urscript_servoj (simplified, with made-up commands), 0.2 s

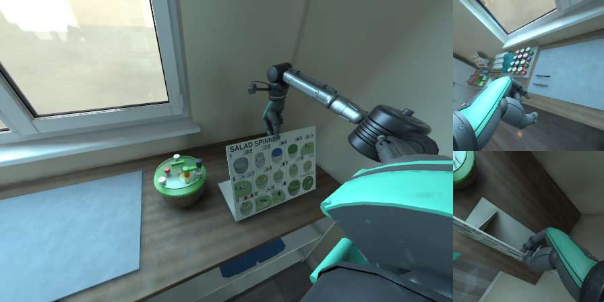R joints 78 71 -63 72 75 -105 11, 423 -520 279, -65 6 -76, 73 -24 -64, 0, tips 16 41 124, 26 53 125, 7 55 124, -10 43 56, -22 42 51. L joints 10 57 26 128 47 -110 40, 390 428 352, 0 0 -100, -86 -51 1, 21, tips 15 -22 125, 15 -72 125, 7 -43 74, -10 -40 66, -22 -39 60. Torso joints 321. Base. Head -35 35. Camera 96 -50 611, 64 -47 -61, -57 -82 3
right: servoj([1.3528, 1.2328, -1.0975, 1.2563, 1.3143, -1.8247, 0.1921])
right: rq_move(255)
right: set_thumb([0.016, 0.041, 0.124])
right: set_index([0.026, 0.053, 0.125])
right: set_middle([0.007, 0.055, 0.124])
right: set_ring([-0.010, 0.043, 0.056])
right: set_little([-0.022, 0.042, 0.051])
left: servoj([0.1752, 0.9995, 0.4552, 2.2342, 0.8176, -1.9193, 0.6981])
left: rq_move(200)
left: set_thumb([0.015, -0.022, 0.125])
left: set_index([0.015, -0.072, 0.125])
left: set_middle([0.007, -0.043, 0.074])
left: set_ring([-0.010, -0.040, 0.066])
left: set_little([-0.022, -0.039, 0.060])
set_torso([0.321])
set_base([0.000, 0.000, 0.0000])
set_head([-0.6046, 0.6096])

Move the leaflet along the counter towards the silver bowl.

right: servoj([1.3474, 1.2070, -1.1013, 1.2347, 1.3060, -1.8146, 0.1953])
right: set_thumb([0.017, 0.073, 0.107])
right: set_index([0.021, 0.038, 0.119])
right: set_middle([0.006, 0.043, 0.119])
right: set_little([-0.021, 0.041, 0.051])
left: servoj([0.1739, 0.9987, 0.4569, 2.2339, 0.8174, -1.9189, 0.6967])
left: rq_move(201)
left: set_index([0.015, -0.071, 0.125])
left: set_middle([0.007, -0.043, 0.075])
left: set_little([-0.021, -0.039, 0.060])
set_base([0.000, 0.000, 0.0003])
